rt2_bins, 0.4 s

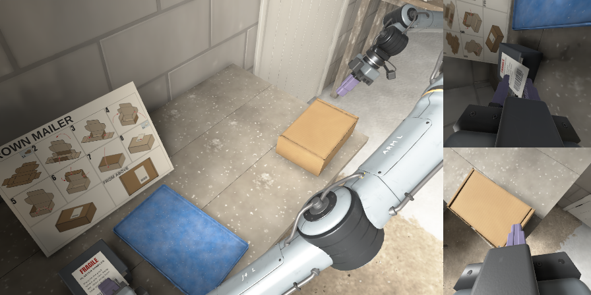R 331 -116 926, 33 41 -85, 72 -69 -6, 0. L 420 789 867, 82 -5 -57, -57 4 -82, 34. Base. Camera 83 853 1630, 41 -53 -74, -77 -63 3

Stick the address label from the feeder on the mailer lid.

0 128 128 128 128 128 128 255 131 128 138 128 128 128 163 128 128 128
